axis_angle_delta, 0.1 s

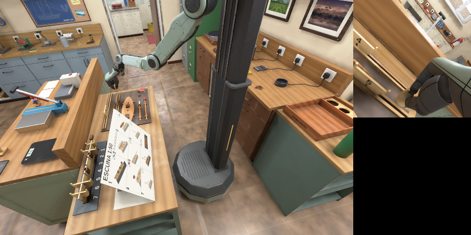R 605 -498 116, 0 -18 -98, 100 -7 1, 0, tips 19 47 148, 23 65 150, 8 52 83, -13 49 74. Base. Camera 373 736 796, -15 -72 -68, -96 27 -7

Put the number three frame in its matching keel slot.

position: -0.1 0.1 1.9; rotation: 0.72 0.69 0.09 0.3; thumb: 0.2 1.5 -0.5; index: 0.2 -1.6 -0.6; middle: 0.0 0.0 -0.4; ring: 0.0 0.1 -0.3
